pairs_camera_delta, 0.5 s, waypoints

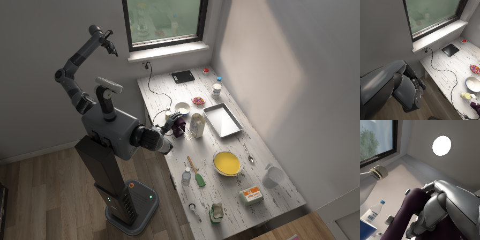R -15 -17 1812, 81 -32 49, 17 -67 -73, 91, tips 17 -7 123, 29 101 124, 6 100 125, -18 102 121. L -464 -469 1584, 40 78 48, 15 46 -87, 0, tips 23 -43 81, 23 -47 124, 6 -44 75, -13 -41 67. Base. Camera 1552, 6 -62 -78

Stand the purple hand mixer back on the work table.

R: position x=-62 y=+23 z=-38 grip=-1 thumb thumb_x=+0 thumb_y=+0 thumb_z=+0 index index_x=+0 index_y=+0 index_z=+0 middle middle_x=+0 middle_y=+0 middle_z=+0 ring ring_x=+0 ring_y=+0 ring_z=+1 | L: position x=+0 y=+0 z=+0 thumb thumb_x=+0 thumb_y=-1 thumb_z=+0 index index_x=+0 index_y=-1 index_z=-1 middle middle_x=+0 middle_y=+0 middle_z=+0 ring ring_x=+1 ring_y=+0 ring_z=+1 | base forward=+0 left=+0 turn_left=+0.0
